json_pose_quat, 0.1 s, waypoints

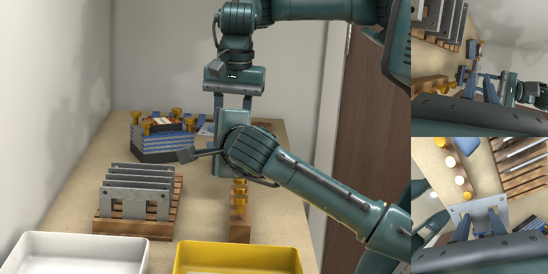R 405 -111 151, 0 0 -100, 94 -34 0, 40. L 455 -7 167, 13 -97 -23, -6 -24 97, 17. Base. Camera 646 1118 553, -15 -94 -32, -99 14 5
{"right": {"position": [0.405, -0.111, 0.151], "rotation": [0.001, -0.820, -0.573, 0.002], "gripper": 0.040}, "left": {"position": [0.455, -0.007, 0.167], "rotation": [0.617, 0.784, 0.014, 0.069], "gripper": 0.017}, "base": [0.000, 0.000, 0.000]}

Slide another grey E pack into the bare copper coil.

{"right": {"position": [0.376, -0.159, 0.096], "rotation": [0.002, -0.805, -0.594, 0.002], "gripper": 0.027}, "left": {"position": [0.498, -0.017, 0.166], "rotation": [0.437, 0.888, -0.019, 0.142]}}
